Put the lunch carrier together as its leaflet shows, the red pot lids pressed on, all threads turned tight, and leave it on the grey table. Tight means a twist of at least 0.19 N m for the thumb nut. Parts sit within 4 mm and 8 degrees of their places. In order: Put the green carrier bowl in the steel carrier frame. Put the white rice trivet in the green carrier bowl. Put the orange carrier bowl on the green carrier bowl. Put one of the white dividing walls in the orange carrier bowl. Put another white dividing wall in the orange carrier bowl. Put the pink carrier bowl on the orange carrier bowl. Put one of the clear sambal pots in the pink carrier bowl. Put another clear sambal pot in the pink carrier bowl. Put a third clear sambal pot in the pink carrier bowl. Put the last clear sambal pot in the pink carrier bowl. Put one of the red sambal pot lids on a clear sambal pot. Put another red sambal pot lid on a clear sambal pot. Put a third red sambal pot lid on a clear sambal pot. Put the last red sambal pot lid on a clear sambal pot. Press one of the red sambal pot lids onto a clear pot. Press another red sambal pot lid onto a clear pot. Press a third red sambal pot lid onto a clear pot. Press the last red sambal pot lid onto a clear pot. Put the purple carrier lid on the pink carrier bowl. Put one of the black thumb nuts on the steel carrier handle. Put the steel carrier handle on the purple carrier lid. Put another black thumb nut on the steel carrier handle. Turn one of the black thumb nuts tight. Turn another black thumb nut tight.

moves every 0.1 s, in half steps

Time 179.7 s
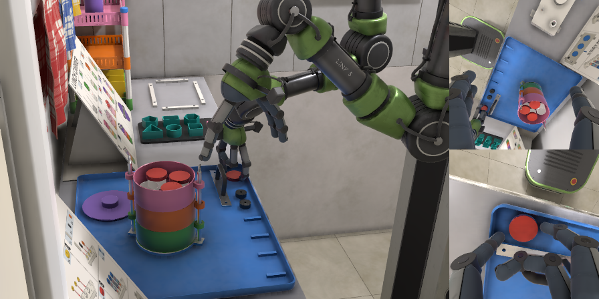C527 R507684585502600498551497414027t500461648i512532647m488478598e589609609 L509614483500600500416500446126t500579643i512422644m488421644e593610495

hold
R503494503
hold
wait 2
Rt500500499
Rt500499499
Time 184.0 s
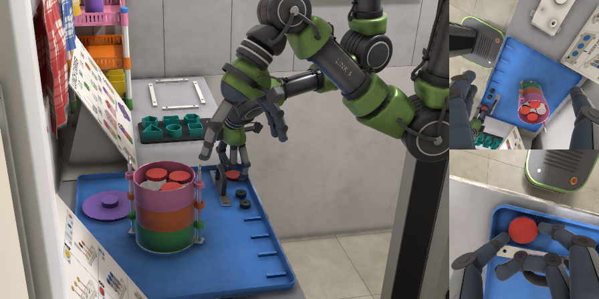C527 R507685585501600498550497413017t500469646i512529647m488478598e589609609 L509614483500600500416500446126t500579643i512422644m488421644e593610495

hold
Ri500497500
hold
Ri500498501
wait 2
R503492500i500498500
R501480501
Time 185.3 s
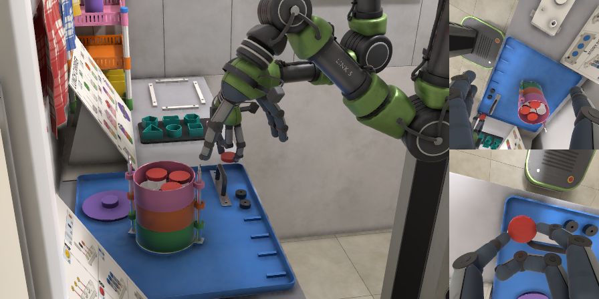C527 R502669586501600497548497413015t500470646i512526648m488478598e589609609 L509614483500600500416500446126t500579643i512422644m488421644e593610495

R432378458500508500500
R423388433500508500500
R418400412500508500500
R417414395500506500500
R420426384500506500500
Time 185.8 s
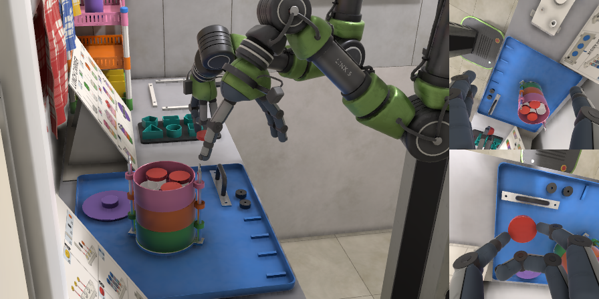C527 R487649571501600497544497410015t500470646i512526648m488478598e570610599 L509614483500600500416500446126t500579643i512422644m488421644e593610495

R421438374500506500500
R421446368499508499500
R423456362499508499500
R428462358499508499500
R433474355500506500500
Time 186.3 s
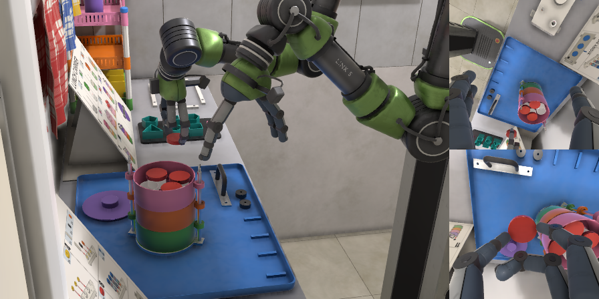C527 R471640545502600497539497408015t500470646i512526648m488478598e548602582 L509614483500600500416500446126t500579643i512422644m488421644e593610495

R440482353499506501500
R450498354499506501500
R460512361499506501500
R474528382499506501500
R483538407
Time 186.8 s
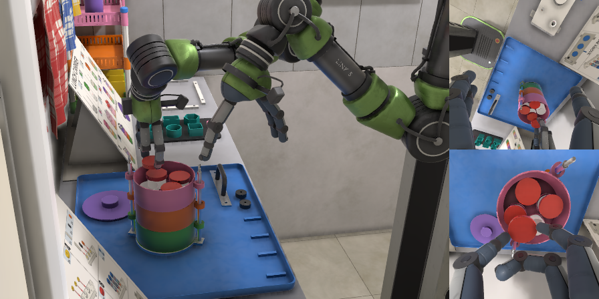C527 R462641517502600498536497407015t500470646i512527648m488478598e532587562 L509614483500600500416500446126t500579643i512422644m488421644e593610495

R492542441499504501500
R498540468
R501528487
hold
hold
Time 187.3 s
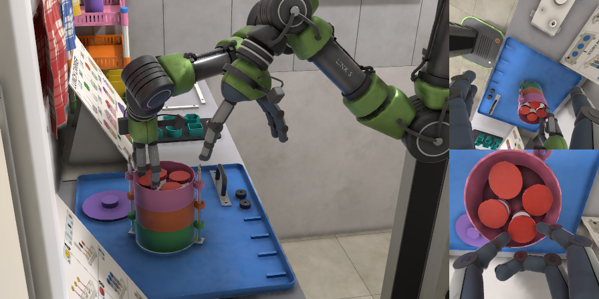C527 R461648511501600497534497406015t500470646i512527648m488478598e529581556 L509614483500600500416500446126t500579643i512422644m488421644e593610495

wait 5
R502498504
hold
hold
hold
R503500503
R502502504
R502506504
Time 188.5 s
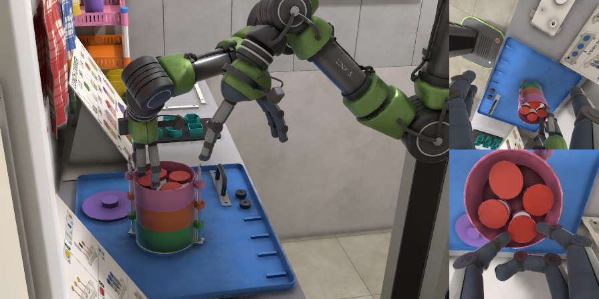C527 R461648511501600497534497406015t500470646i512527648m488478598e529581556 L509614483500600500416500446126t500579643i512422644m488421644e593610495

R502508504
R503510503
R501508501
R501506501
hold
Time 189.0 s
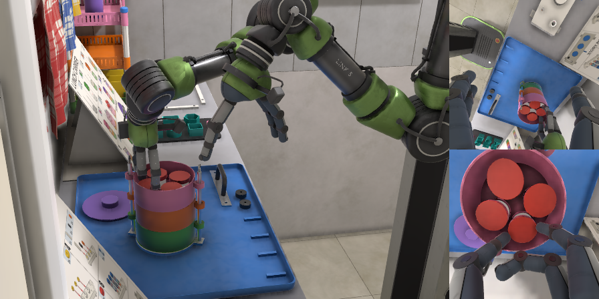C527 R461650512501600497534497406015t500470646i512526648m488478598e529581556 L509614483500600500416500446126t500579643i512422644m488421644e593610495

hold
hold
Rt500497500i500503500
Rt500496500
Rt500496500i500504500
Rt500499500
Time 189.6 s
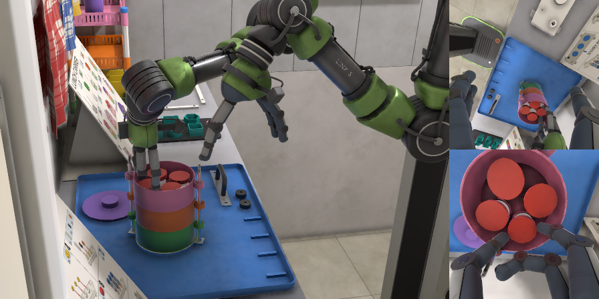C527 R461650512501600497535497406018t500467646i512527647m488478598e529581556 L509614483500600500416500446126t500579643i512422644m488421644e593610495

Rt500501500i500505501
Rt500502500
Rt500503500
Rt500501500
Ri500504500
hold
Ri500503500
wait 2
R503486503i500504500 Lt500491502i500507502m500511502
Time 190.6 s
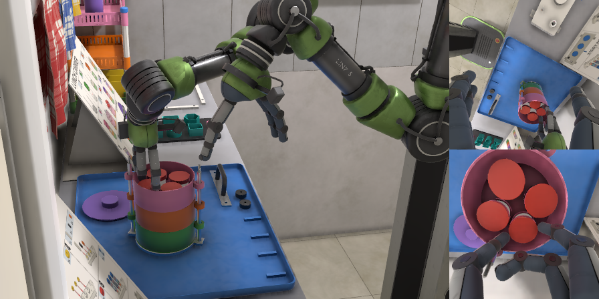C527 R461650512501600497535497406017t500469646i512529648m488478598e529581556 L509614483500600500416500446126t500579643i512422644m488421644e593610495

R502470504500498500500 Lt500488502i500511502m500514502
R498452517500490500500i500504500 Li500509502m500510502
R491442536501482501500t500499500i500501500 Lt500487500i500513501m500512500
R479448566501466501500i500499500 Lt500487500i500513500m500512500
R468460593501454501500i500498499 Lt500488500i500512500m500511500
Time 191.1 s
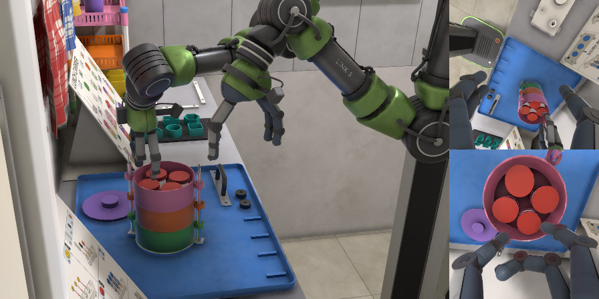C527 R460643514501600497540497408020t500469646i512533648m488478598e530585560 L509614483500600500416500446108t500563645i512437647m488439647e593610495

R454488616501438501500 Lt500488500i500512500m500512500
R443512631501430501500t500499499 L497500506t500487500i500513500m500512500
R435540634501424501500 L481508518500498500500t500488500i500513500m500512500
R429562628501420501500 L461516532500496500500t500488500i500512500m500512500
R426582614502420504500 L438528549500494500500t500488500i500512500m500512500
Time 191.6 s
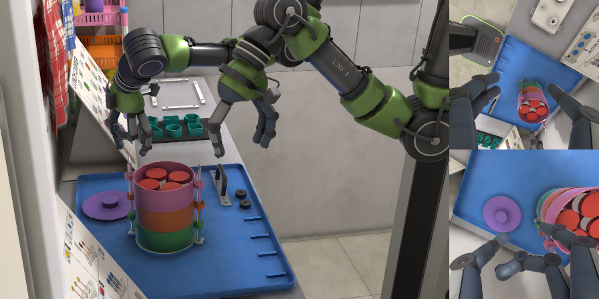C527 R448645539502600498578497438020t500468645i512531647m488478598e534594575 L507615485500600500417500445067t500542645i512458646m488458647e592610495

R428598597502420504500 L420538562500492500500t500488500i500512500m500512500
R436610569502422504500 L406546571499490501500t500488500i500512500m500512500
R446614540500424503500 L402552575499488501500t500488500i500512500m500512500
R462606508499432504500 L401560577499488501500t500488500i500512500m500512500
R476590488499444504500 L406566574501488501500t500488500i500512500m500512500
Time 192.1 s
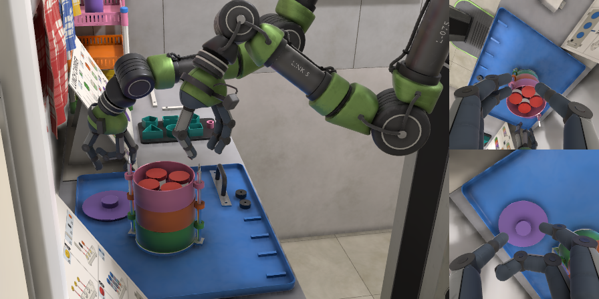C527 R436665552502600500599498486020t500468645i512531647m488478598e531595583 L489624498500600499420500439031t500523646i512475647m488476647e579608498

R490560482499464504500 L416572566501490501500t500488500i500512500m500512500
L430574555501492501500t500495500i500511500m500506500
R501510493499492501500 L449572540500494503500t500495500i500505500m500506500
L466562528500494503500t500498499i500501499m500502499
L482542516t500491497i500504498m500507498
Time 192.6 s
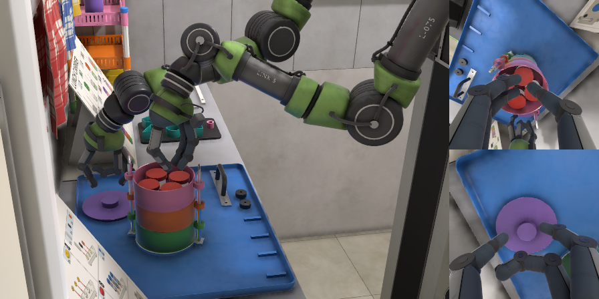C527 R434673550500600500600500502020t500468645i512531647m488478598e529593583 L475638508500600500424500435008t500512645i512488646m488488647e570605502

Lt500498499i500502499m500502499
L500508503500500500500t500495498i500506499m500505499
Lt500492496i500508497m500507497
Lt500493497i500507498
Lt500506503i500496502m500496502
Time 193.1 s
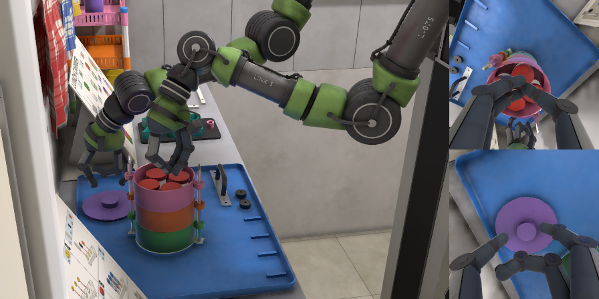C527 R434673550500600500600500502020t500468645i512531647m488478598e529593583 L474641509500600500425500434000t500504642i512494644m488494644e570605502

hold
hold
R503498500
R503498497
hold
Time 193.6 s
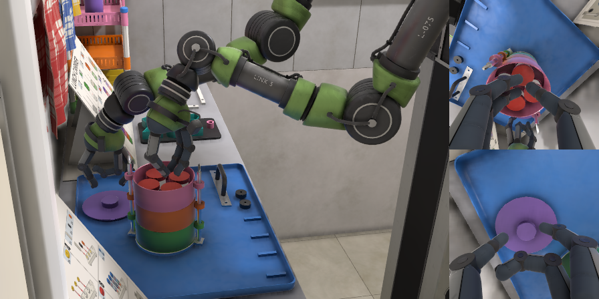C527 R434673550500600500600500502020t500468645i512531647m488478598e529593583 L474641509500600500424500434004t500511645i512490646m488490647e570605502

hold
hold
hold
Rt500498500i500502500m500538544 L501514499
Rm500547546 L503528500
Ri500502500m500544535 L503534500
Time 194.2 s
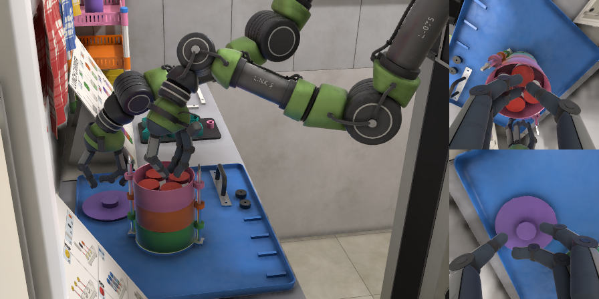C527 R434673549500600500600500502033t500466645i512532647m488501634e528593582 L474643509500600500424500434005t500511645i512490646m488490647e570605502

Rm500528511 L503528500
Rm500517505 L503522500
L503522500
L503524500
L503528500
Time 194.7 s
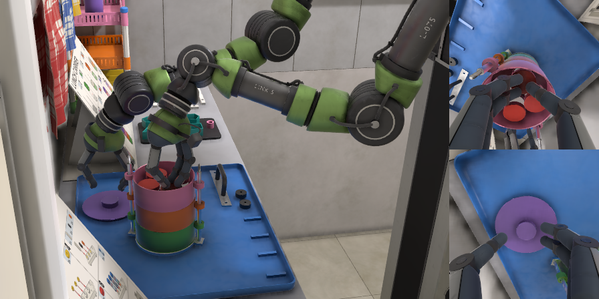C527 R434673549500600500600500502050t500466645i512533647m488532647e528593582 L474648509500600500425500434005t500511645i512490646m488490647e571606502

L503530500
L503536500
L503540500
L501540499
Lt500499500m500501500
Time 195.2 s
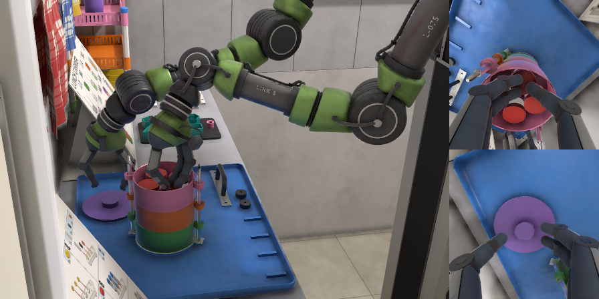C527 R435673550500600500600500502050t500466645i512533647m488533647e528593582 L474649509499600499425499434005t500511645i512489646m488489646e571605502

Lt500495498i500503499m500504499
L503524500t500491496i500507498m500507498
L503508500t500486494i500511497m500511497
L504492498t500485493i500512496m500512496
L497478497t500491495i500509497m500509497
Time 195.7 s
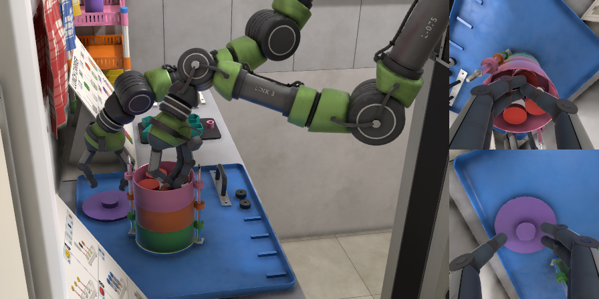C527 R434673550500600500600500502050t500466645i512533647m488533647e528593582 L474650510500600500424500434000t500502641i512495643m488495643e571606502

L480474503t500509505i500494504m500494504
L462476511
L447486519t500508504
L440496520
L454506517i500499500m500499500
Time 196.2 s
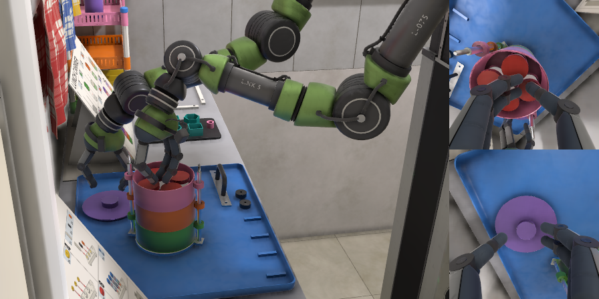C527 R434673549500600500600500502050t500466645i512533647m488533647e528593582 L467646511500600500425500434004t500511645i512490647m488490647e563603503

L472514509
L492522503
L500528500501500501500
L503530500
L504538498
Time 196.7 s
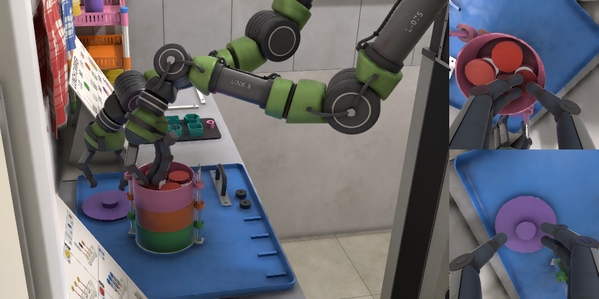C527 R434673549500600500600500502050t500466645i512533647m488533647e529593582 L463649512499600500425499434005t500511645i512490646m488490646e560601504

L503538500
L503540500
hold
Lt500497499i500502500m500502500
L506526500t500494498i500505499m500505499
